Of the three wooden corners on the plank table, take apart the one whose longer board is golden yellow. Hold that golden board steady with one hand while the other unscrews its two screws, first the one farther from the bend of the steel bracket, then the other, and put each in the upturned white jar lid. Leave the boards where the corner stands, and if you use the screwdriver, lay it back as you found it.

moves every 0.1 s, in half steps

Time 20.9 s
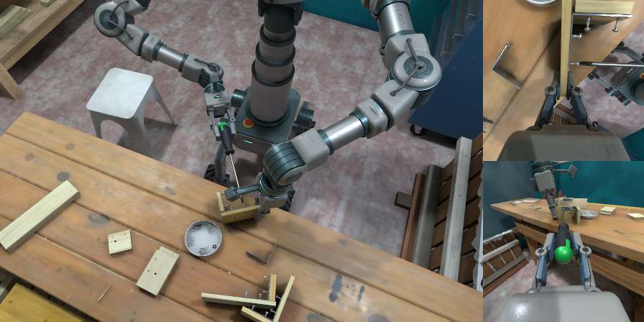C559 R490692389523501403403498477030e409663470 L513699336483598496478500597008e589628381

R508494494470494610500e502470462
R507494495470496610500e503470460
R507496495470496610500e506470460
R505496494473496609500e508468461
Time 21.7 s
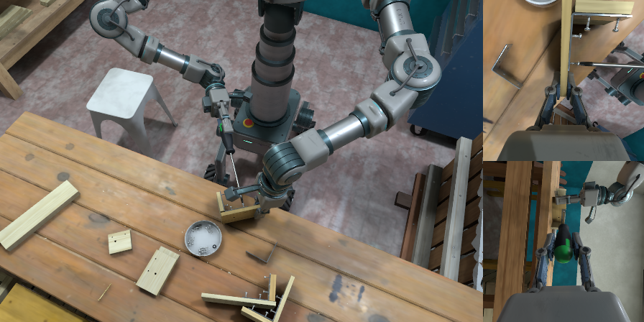C559 R491693390524501403523403505030e412651455 L513699336483598496478500597008e589628381

R502494494481498566500e520462453
R504494493490498526500
hold
hold
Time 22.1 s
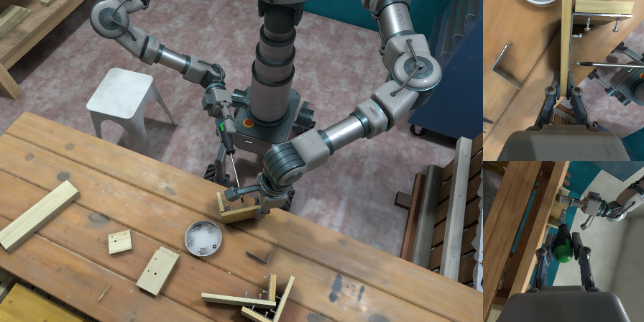C559 R491693390524501403542410509030e414647449 L513699336483598496478500597008e589628381

R499492501
R499492507498498493500
R500492506509500454500e494510513
R501492501520500414500e489520525
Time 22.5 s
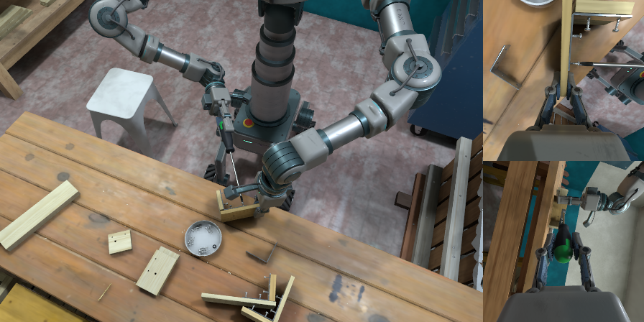C559 R491693391524502403519402503030e413648451 L512699337483599496479500598008e589628381

R500494500525500396500e485528535 L500498503500500500500
R500494500525500394500
R499494501526500392500e488528535
R497494500528500393500
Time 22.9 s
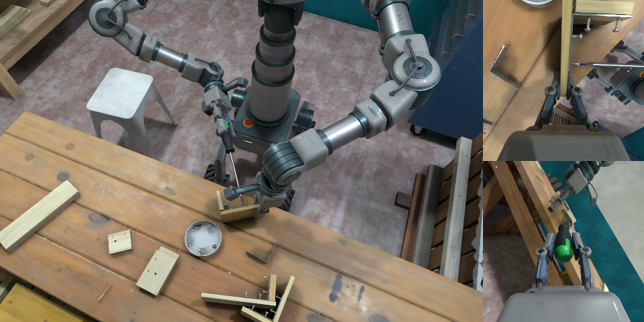C559 R490692390525500403450414487030e410654459 L512699337483599496479500598008e589628381

R500496500529500392500
R500498500529500392500e495524530
R499498501530498393500
R500498500530496393500 L499496504
